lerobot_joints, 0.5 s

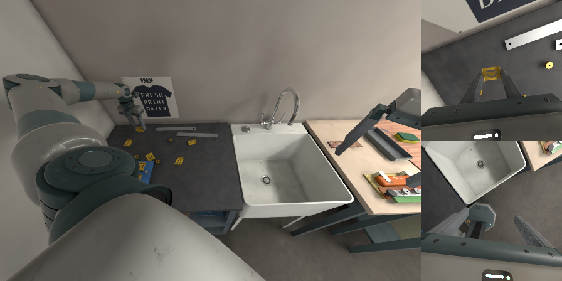R joints 115 36 -93 114 -67 92 -102, 504 -138 416, 0 0 -100, 0 -100 0, 128. L joints 60 93 -90 71 -78 62 6, 346 829 80, 1 1 -100, 50 -86 0, 48. Torso joints 862. Base. Head 39 48. Camera 116 53 705, 52 42 -75, 63 -78 0
{"right_j1.pos": 115.0, "right_j2.pos": 35.8, "right_j3.pos": -93.3, "right_j4.pos": 114.4, "right_j5.pos": -66.9, "right_j6.pos": 92.0, "right_j7.pos": -101.6, "right_grip.pos": 100, "left_j1.pos": 60.5, "left_j2.pos": 92.7, "left_j3.pos": -90.4, "left_j4.pos": 70.9, "left_j5.pos": -78.3, "left_j6.pos": 61.7, "left_j7.pos": 5.6, "left_grip.pos": 37, "t1.pos": 862.4, "forward.pos": 0.0, "left.pos": 0.0, "turn_left.pos": 0.0, "pan.pos": 39.0, "tilt.pos": 48.1}

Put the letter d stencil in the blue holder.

{"right_j1.pos": 114.9, "right_j2.pos": 35.8, "right_j3.pos": -93.3, "right_j4.pos": 114.4, "right_j5.pos": -67.0, "right_j6.pos": 91.9, "right_j7.pos": -101.6, "right_grip.pos": 100, "left_j1.pos": 64.8, "left_j2.pos": 102.7, "left_j3.pos": -96.8, "left_j4.pos": 96.8, "left_j5.pos": -88.0, "left_j6.pos": 57.7, "left_j7.pos": 65.7, "left_grip.pos": 34, "t1.pos": 863.4, "forward.pos": 0.1, "left.pos": 0.0, "turn_left.pos": 0.0, "pan.pos": 38.9, "tilt.pos": 48.1}
